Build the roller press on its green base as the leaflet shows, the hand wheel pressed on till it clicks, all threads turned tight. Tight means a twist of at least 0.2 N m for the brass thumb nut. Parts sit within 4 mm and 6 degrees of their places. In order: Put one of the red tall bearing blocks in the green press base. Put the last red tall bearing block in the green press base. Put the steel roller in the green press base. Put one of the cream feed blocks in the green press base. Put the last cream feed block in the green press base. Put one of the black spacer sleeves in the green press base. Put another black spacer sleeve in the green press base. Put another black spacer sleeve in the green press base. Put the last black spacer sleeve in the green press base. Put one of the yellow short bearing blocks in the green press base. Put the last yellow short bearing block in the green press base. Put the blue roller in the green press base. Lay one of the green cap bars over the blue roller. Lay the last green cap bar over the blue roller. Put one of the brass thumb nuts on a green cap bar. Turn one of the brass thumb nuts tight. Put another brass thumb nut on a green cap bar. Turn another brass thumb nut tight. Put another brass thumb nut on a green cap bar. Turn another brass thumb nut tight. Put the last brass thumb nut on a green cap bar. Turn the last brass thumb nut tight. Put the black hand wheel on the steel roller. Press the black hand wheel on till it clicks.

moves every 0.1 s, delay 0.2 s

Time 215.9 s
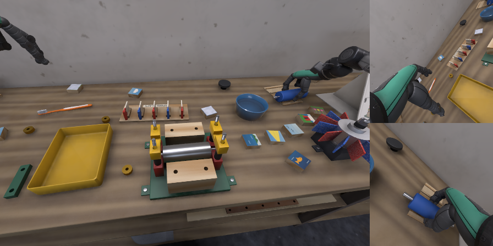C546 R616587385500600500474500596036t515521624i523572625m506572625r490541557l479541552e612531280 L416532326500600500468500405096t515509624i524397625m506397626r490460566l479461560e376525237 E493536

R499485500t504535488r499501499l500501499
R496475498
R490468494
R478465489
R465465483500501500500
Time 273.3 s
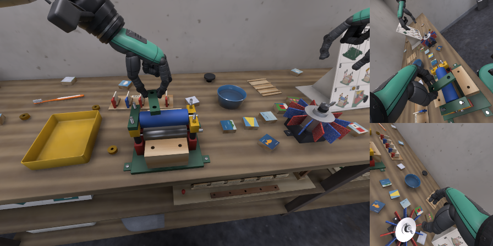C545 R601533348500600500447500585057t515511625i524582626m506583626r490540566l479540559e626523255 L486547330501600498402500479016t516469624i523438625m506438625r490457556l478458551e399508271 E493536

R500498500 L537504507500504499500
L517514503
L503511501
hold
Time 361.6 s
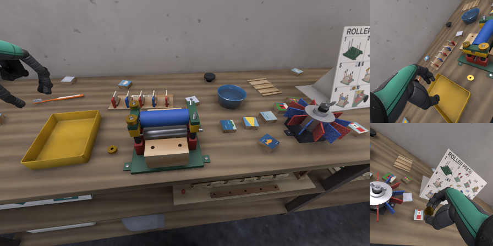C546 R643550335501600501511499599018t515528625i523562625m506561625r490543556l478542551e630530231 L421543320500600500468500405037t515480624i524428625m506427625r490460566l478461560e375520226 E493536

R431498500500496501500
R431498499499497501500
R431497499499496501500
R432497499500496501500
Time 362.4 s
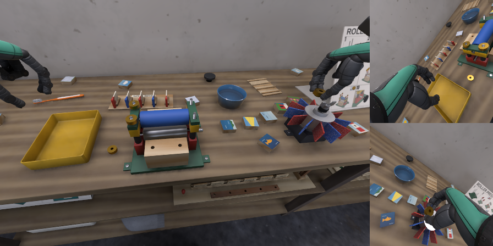C546 R590548334501600501502499600018t515528625i523562625m506561625r490543556l478542551e630527240 L421543320500600500468500405037t515480624i524428625m506427625r490460566l478461560e375520226 E493536

R432497499500496501500e484486548
R433496499500497501500e478485549 Le501499499
R432498499500497500500e471486552
R432496499500496500500e467485550
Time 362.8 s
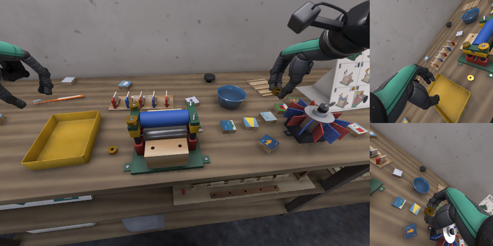C545 R562547334501600501497499600018t515528625i523562625m506561625r490543556l478542551e625523258 L421544320500600500468500405037t515480624i524428625m506427625r490460566l478461560e375520226 E493536

R432496499500496501500e460484548
R433496498500497501500e456484544
R436497498500497500500t501515496i499492497m500493497e454485539
R443499499500497500500t500512497i499494498
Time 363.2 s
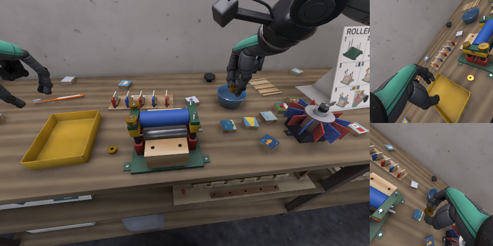C546 R531546333501600501492500600018t515528625i523562625m506561625r490543556l478542551e612516279 L421544320500600500468500405037t515480624i524428625m506427625r490460566l478461560e375519226 E493536

R462507499t500513496
R482514499i499493498
R496512499500499501500t501515496
R501504500t500513497i499494498m500494497
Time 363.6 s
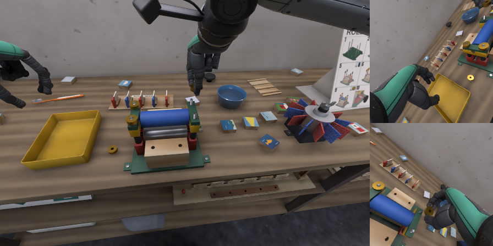C546 R508546333502600500489500599019t515528625i523562625m506561625r490543556l478542551e595512293 L421544320500600500468500405037t515480624i524428625m506427625r490460566l478461560e375519226 E493536

hold
hold
R501504501501500499500
R502508502502500499500
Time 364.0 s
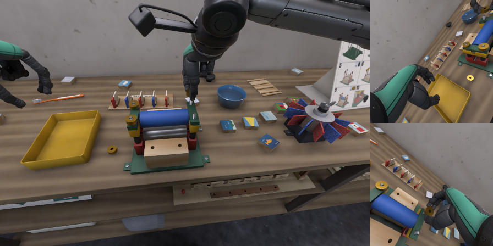C546 R507549333501600500488500599019t515528625i523562625m507561625r490543556l478542551e594513293 L421544320500600500468500405037t515480624i524428625m506427625r490460566l478461560e375519226 E493536

R502509502502500499500
R501508502
R500507501
R500505500
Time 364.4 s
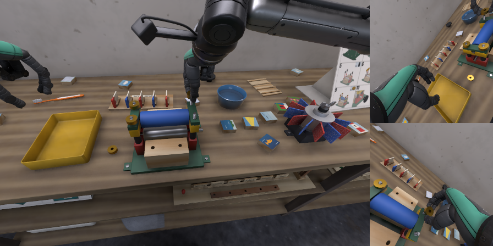C546 R508551333502600502488498599019t515528625i523562625m507561625r490543556l478542551e595514293 L421544320500600500468500405037t515480624i524428625m506427625r490460566l478461560e375519226 E493536

R501503500
hold
hold
R500502500t501515496i499493498m499493497
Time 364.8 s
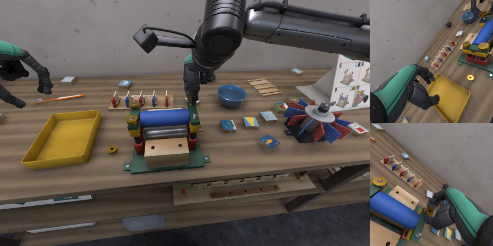C546 R508554334502600503488498599019t515527625i523562625m507561625r490543556l478542551e595515293 L421544320500600500468500405037t515480624i524428625m506427625r490460566l478461560e375519226 E493536

R500505500t501513497i500494498m499494498
R500506500
R500505500
hold
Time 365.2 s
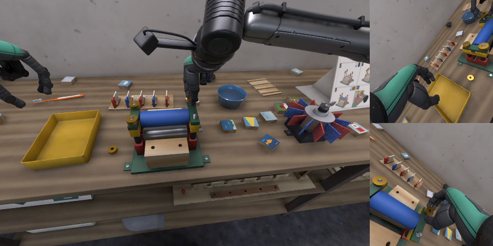C546 R508555334502600503488498599019t515528625i523562625m506561625r490543556l478542551e595516293 L421544320500600500468500405037t515480624i524428625m506427625r490460566l478461560e375519226 E493536

Rt501515496i498494498m500494498
Rt501516495i498492498m500493497
Rt501518495m500492497
Rt501514496i499494498m500494497
Rt500504499i500498499m500498499
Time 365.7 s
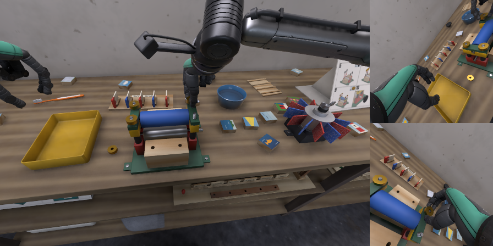C546 R508556334502600503488498599019t515527624i524562625m506561625r490543556l478542551e595516294 L421544320500600500468500405037t515480624i524428625m506427625r490460566l478461560e375519226 E493536

Rt500499500i500501500m500501500
Rt500499500i500501500m500501500
Rt500498500i500502500m500502500
Rt500498500i500503500m500503500
Rt500495500i500506500m500507500r500499501l500499501
Rt500492500i500509500m500512500r500499502l500498504
Rt500495500i500508500r500498506l500499503
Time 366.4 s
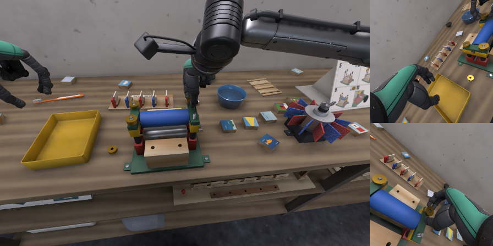C546 R508556334502600503488498599024t515525624i524564625m506563625r490543556l478542551e595516293 L421544320500600500468500405037t515480624i524428625m506427625r490460566l478461560e375519226 E493536

Rr500499504l501499505
Rr500499507l501499504
Rr500499505l501499504
Rr500499503l500500502
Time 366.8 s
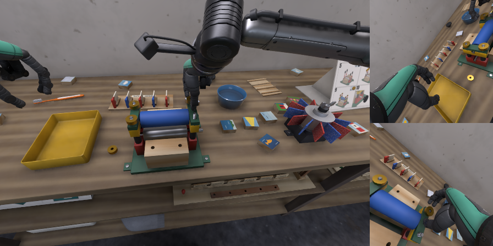C546 R508556334502600503488498599040t515519624i524574625m506574625r490541561l478540555e595516293 L421544320500600500468500405037t515480624i524428625m506427625r490460566l478461560e375519226 E493536

R498498504499500501500r500500501l500500502
R495496509497500502500r500500501l500500501
R489496511
R485498511
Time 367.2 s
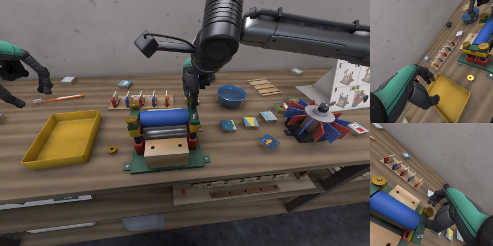C546 R507556335501600502488499599041t515519624i524574625m506575625r490540565l479539559e595516294 L421544320500600500468500405037t515480624i524428625m506427625r490460566l478461560e375519226 E493536

R487499515t501504499e488496506
R495500520 L500500500
R506500520t499506499
R514500515t498504500
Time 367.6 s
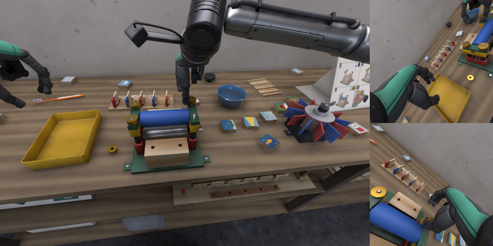C546 R502555340500600500488500599043t516517624i524574625m506575625r490540566l479539560e590516296 L421544320500600500468500405037t515480624i524428625m506427625r490460566l478461560e375519226 E493536

R519500505
R519500495t497500500
R513500485t499498500
R506500479t498495501
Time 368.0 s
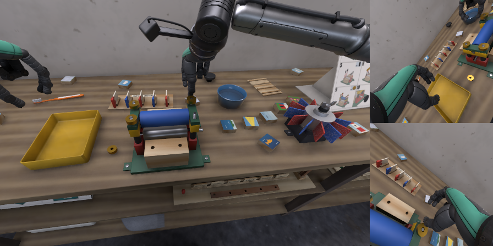C546 R507555345500600500488500599036t516524624i524574625m506575625r490540566l479539560e592516295 L421543320500600500468500405037t515480624i524428625m506427625r490460566l478461560e375519226 E493536

R495500480t500492501
R486500485t502490502
R479500493t505491501
R478500502t509496501e483496509
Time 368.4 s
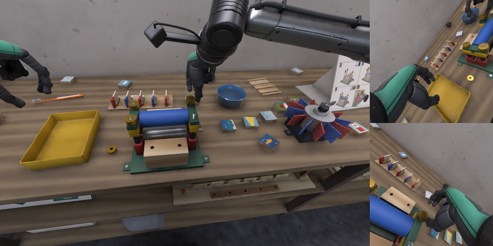C546 R509555338500600500488500599038t509522624i524574625m506575625r490540566l479539560e595517293 L421543320500600500468500405037t515480624i524428625m506427625r490460566l478461560e374519226 E493536

R484500513t509501500e486496507
R493499520500500501500t506505500
R505500519t503506500
R513499514t501505500
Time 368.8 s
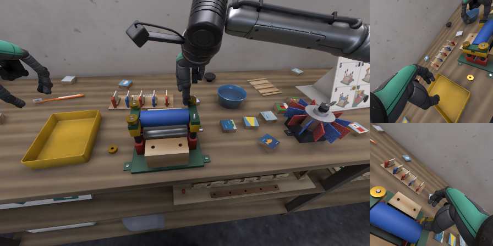C546 R503555339500600500487500599047t516513625i524574625m506575625r490540566l479539560e590515296 L421543320500600500468500405037t515480624i524428625m506427625r490460566l478461560e375519226 E493536

R519500505t498504500
R519500495t496502499
R514501485t493499500
R507501479t492495500
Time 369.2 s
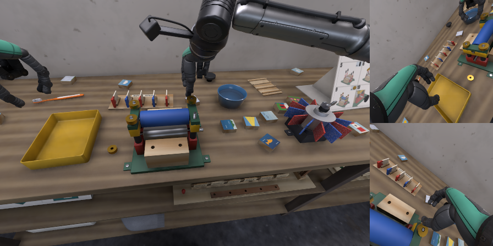C546 R507555345499600500488500599037t522523624i524574625m506575625r490540566l479539560e592516295 L421543319500600500468500405037t515480624i524428625m506427625r490460566l478461560e375519226 E493536

R496501479t494490501
R486501483t498486502
R479500491t502486502e485495508
R477500500t508491502e482494509
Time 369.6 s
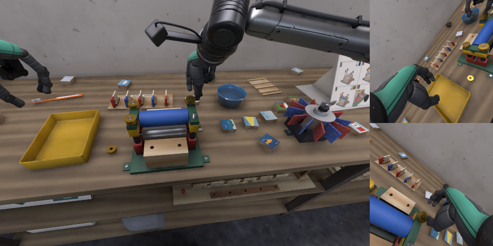C546 R510555339499600500488500599032t511528622i524574625m506575625r490540566l479539560e596517293 L421543319500600500468500405037t515480624i524428625m506427625r490460566l478461560e374519226 E493536

R483499512t511498501
R493500519t509504501
R505500519t505506500
R514500514t501507500
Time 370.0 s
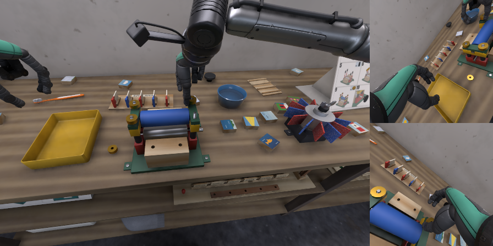C546 R502555340500600500487500599049t516510625i524574625m506575625r490540566l479539560e590515296 L421543320500600500468500405037t515480624i524428625m506427625r490460566l478461560e375519226 E493536

R519500505t498507499
R520500495t494506499
R515500485t492501500
R507501479t492496500
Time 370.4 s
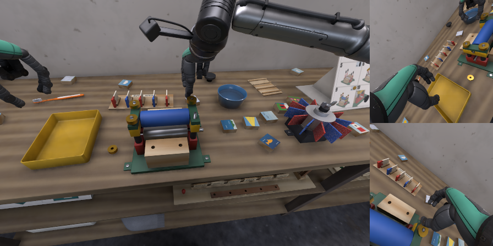C546 R507555345499600500488500599037t523522624i524574625m506575625r490540566l479539560e592517295 L421543319500600500468500405037t515480624i524428625m506427625r490460566l478461560e375519226 E493536

R496501479t493491501
R486501483t497487502
R479500491t501486502e485495508
R478500499t508489502e481494509
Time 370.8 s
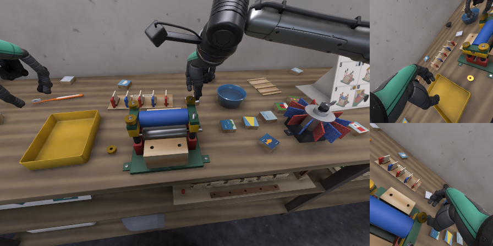C546 R509555339499600500488500599031t511529622i524574625m506575625r490540566l479539560e596517293 L421543319500600500468500405037t515480624i524428625m506427625r490460566l478461560e374519226 E493536

R483499510t513497501
R492500519t512504501
R504500521t508508500
R514500516t503509500
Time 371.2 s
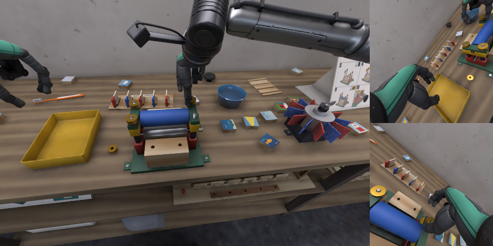C546 R503555340500600500487500599051t514508625i524574625m506575625r490540566l479539560e591516296 L421543320500600500468500405037t515480624i524428625m506427625r490460566l478461560e375519226 E493536

R522500506t499508500
R525500496t494506500
R518500484t492502500
R507501476t492498500
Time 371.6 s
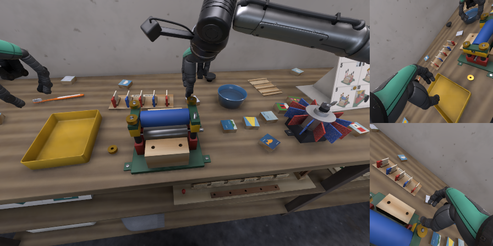C546 R508555345499600500488500599038t523522624i524574625m506575625r490540566l479539560e592517295 L421543319500600500468500405037t515480624i524428625m506427625r490460566l478461560e375519226 E493536

R492500478t495496500e498495500
R482500485t498494500
R481499491t500496500
R485500493t505498501
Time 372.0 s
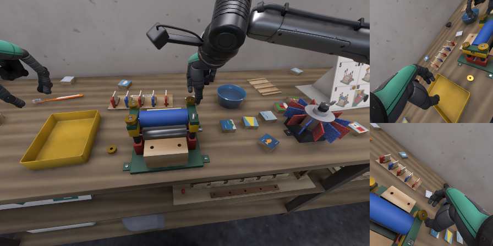C546 R509556338499600500487500599038t510521624i524574625m506575625r490540566l479539560e596517292 L421543320500600500468500405037t515480624i524428625m506427625r490460566l478461560e374519226 E493536

R496499491t507501501
R506498489t505503500
R508498492t502502500
hold
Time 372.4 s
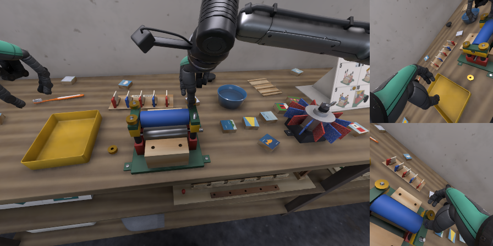C546 R506556334500600500487500599042t514518625i524574625m506575625r490540566l479539560e594516294 L421544320500600500468500405037t515480624i524428625m506427625r490460566l478461560e375519226 E493536

R500500499
hold
R499500501
R499500506
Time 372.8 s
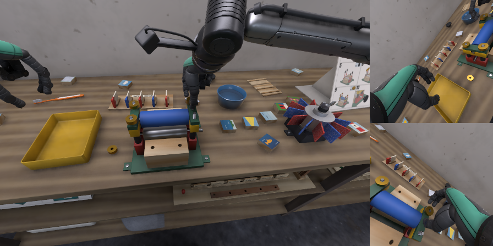C546 R507555333499600500487500599040t515519625i524574625m506575625r490540566l479539560e595516293 L421543320500600500468500405037t515480624i524428625m506427625r490460566l478461560e375519226 E493536

R498501511
R491501513
R485500512
R487499516
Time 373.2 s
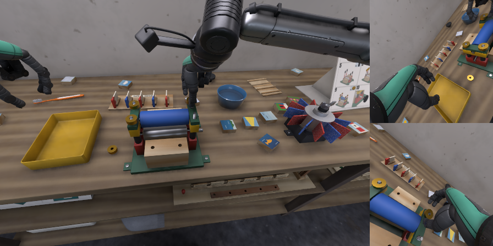C546 R506556336499600500487500599041t515518625i524574625m506575625r490540566l479539560e594517294 L421543320500600500468500405037t515480624i524428625m506427625r490460566l478461560e375519226 E493536

R495500520t500505499
R506500519t499505499e499499500
R514500515e508500496
R519500505t497503500e515500492
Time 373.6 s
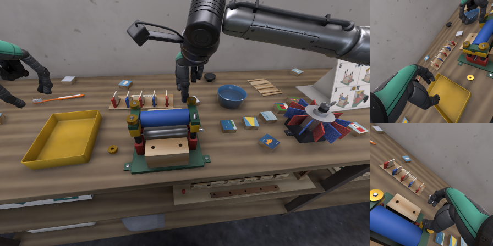C546 R502556341500600500487500599043t517517625i524574625m506575625r490540566l479539560e589517297 L421544320500600500468500405037t515480624i524428625m506427625r490460566l478461560e375519226 E493536

R520500495t497500500
R514499485t498498500
R506500479t499495500
R494500481t501493501
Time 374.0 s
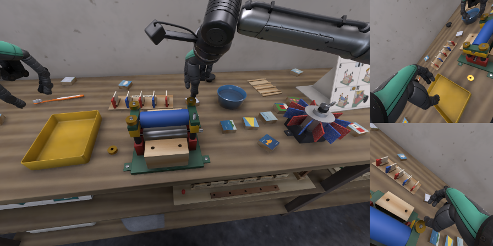C546 R509556344499600500487500599036t514524624i524574625m506575625r490540566l479539560e594517294 L421544320500600500468500405037t515480624i524428625m506427625r490460566l478461560e375519226 E493536

R486500485t502491502
R479500493t505492502
R478500501t509496501
R484500512t510502500
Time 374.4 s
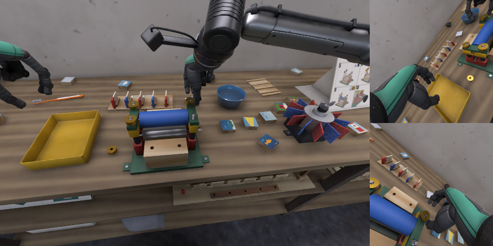C546 R507556337499600500487500599043t508517624i524574625m506575625r490540566l479539560e595517293 L421544320500600500468500405037t515480624i524428625m506427625r490460566l478461560e374519226 E493536

R493500520t507506500
R505500520t502505500
R513500514t498504500e508499496
R518499504
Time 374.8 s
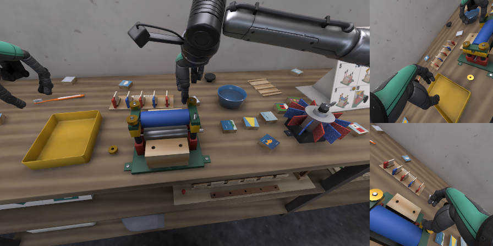C546 R502556342500600500487500599043t519516625i524574625m506575625r490540566l479539560e590517297 L421544320500600500468500405037t515480624i524428625m506427625r490460566l478461560e375519226 E493536

R519499495t494501499
R514499486t493498500
R509500479t493494500
R506495482t496491501
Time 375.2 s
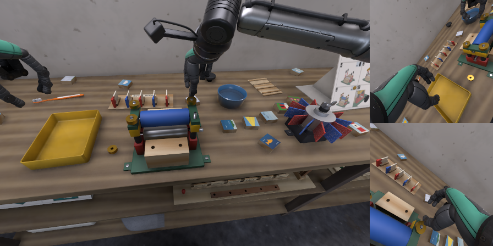C546 R509555344499600500488500599034t518525624i524574625m506575625r490540566l479539560e594516294 L421543319500600500468500405037t515480624i524428625m506427625r490460566l478461560e375519226 E493536

R505489487t500489501
R495486485t501493501
R485490480t502500500
R486502484t503502500
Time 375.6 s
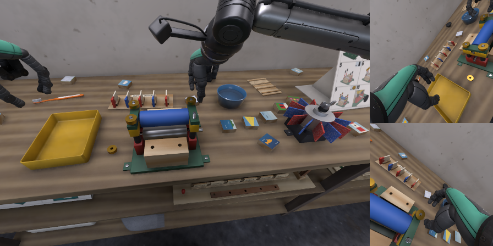C546 R511553338499600500487500599042t512518624i524574625m506575625r490540566l479539560e598516292 L421543320500600500468500405037t515480624i524428625m506427625r490460566l478461560e375519226 E493536

R494514493
R500514499
hold
hold
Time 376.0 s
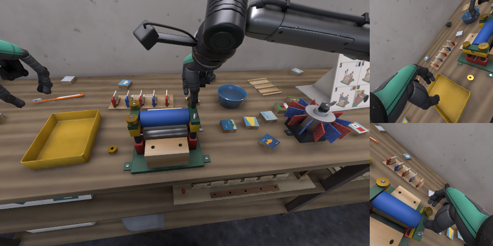C546 R507555333500600500487500599041t515518624i524574625m506575625r490540566l479539560e595516293 L421543319500600500468500405037t515480624i524428625m506427625r490460566l478461560e375519226 E493536

hold
R499500506e499497500
R497501512
R491500514
R486501512
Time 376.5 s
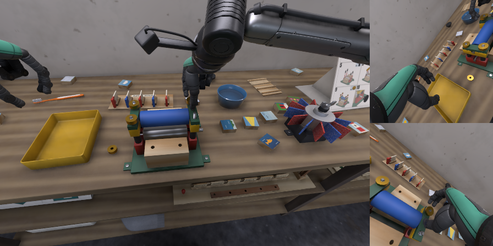C546 R507555333500600500487500599041t515519624i524574625m506575625r490540566l479539560e595516293 L421543320500600500468500405037t515480624i524428625m506427625r490460566l478461560e375519226 E493536

R487500516t500504500
R494500520
R505500520t499506499
R514500514t498504499
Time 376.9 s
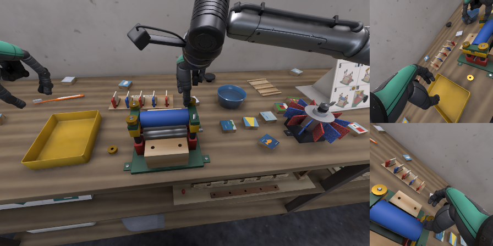C546 R502556339500600500487500599045t516515625i524574625m506575625r490540566l479539560e590516296 L421544320500600500468500405037t515480624i524428625m506427625r490460566l478461560e375519226 E493536

R520500505
R521499495
R514500486t498499500
R507499480t498496501e510496493
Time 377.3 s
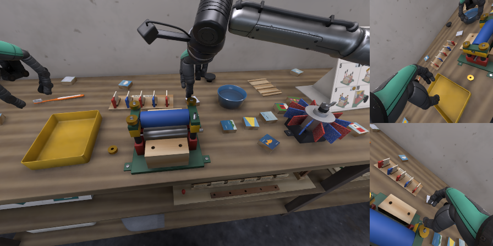C546 R505556345500600500488500599038t517521624i524574625m506575625r490540566l479539560e592517295 L421544320500600500468500405037t515480624i524428625m506427625r490460566l478461560e375519226 E493536

R505494484t499494501
R504489488t501492502
R495486485t502493501
R486488480500498500500t502498500
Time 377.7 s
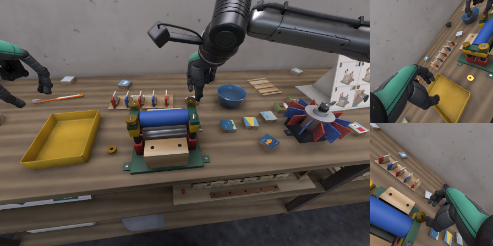C546 R511555339499600500487500599036t512524623i524574625m506575625r490540566l479539560e597516292 L421543319500600500468500405037t515480624i524428625m506427625r490460566l478461560e375519226 E493536

R487492485500489499500
R494497494500477499500t501501500
R500500499500464500500
R502500500500456501500t500501500e522512486
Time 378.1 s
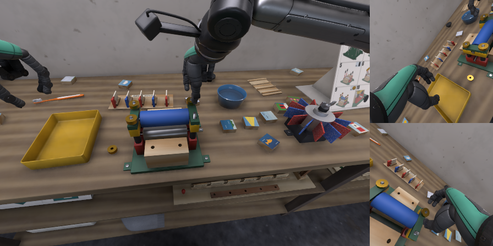C546 R507550333500600500481500598041t515518624i524574625m506575625r490540566l479539560e596514292 L421543320500600500468500405037t515480624i524428625m506427625r490460566l478461560e375519226 E493536

R502500501500452501500
R501499501500452500500
R500500501500452500500
R500500501500451501500
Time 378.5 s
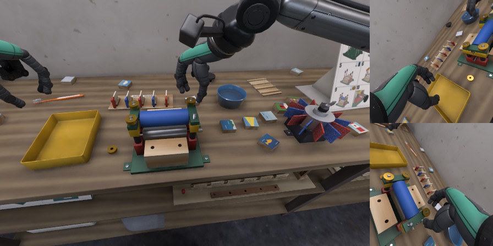C546 R507551332500600500438500578041t515519624i524574625m506575625r490540566l479539560e603519288 L421543320500600500468500405037t515480624i524428625m506427625r490460566l478461560e374519226 E493536

R500500501500451501500
R500500501501451501500e477508517
R500500501501451500500
R500502500500453500500
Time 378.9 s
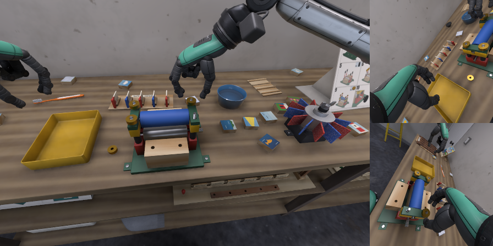C546 R507551333500600500402500521040t515519624i524574625m506575625r490540566l479539560e600525291 L421544320500600500468500405037t515480624i524428625m506427625r490460566l478461560e375519226 E493536

R499509500500459500500
R499517500500468500500
R500514500500481500500e486503506
hold
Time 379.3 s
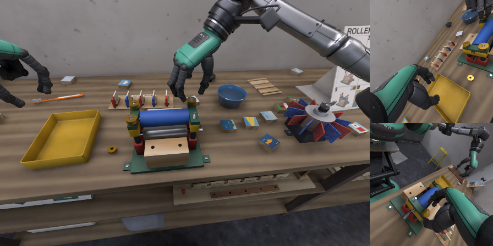C546 R507552333500600500414500450040t515519624i524574625m506575625r490540566l479539560e588528298 L421543319500600500468500405037t515480624i524428625m506427625r490460566l478461560e375519226 E493536

hold
hold
R502501499t500502500i500498500m500498500
R503502500t500508500i500492500m500492500
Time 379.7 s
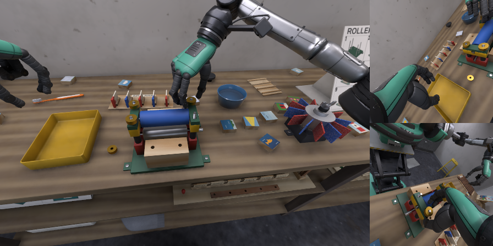C546 R507555333500600499423499436040t515519624i524574625m506575625r490540566l479539560e585528300 L421543319500600500468500405037t515480624i524428625m506427625r490460566l478461560e375519226 E493536

R503502500t500512500i500489500m500489500
Rt500505500i500495500m500495500
Rt501514497i499493499m500494498r500500499l500500499
Rt503530487i498486495m499486493r500500497l501500497
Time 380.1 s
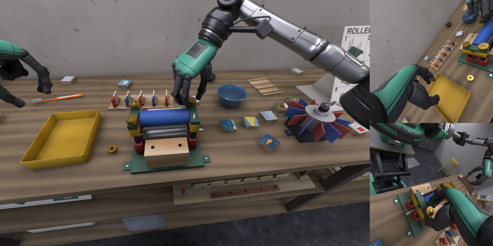C546 R508556333500600500423499436027t515526624i524567625m506568625r490540566l479539560e585529299 L421543319500600500468500405037t515480624i524428625m506427625r490460566l478461560e375519226 E493536

Rt504535484i497483494m499483492
Rm499483492r500500497l501501497
Rt503535482i497482493m500480491r500500497l501500497
Rt503538478i497479491m500478489r500500497l500500498
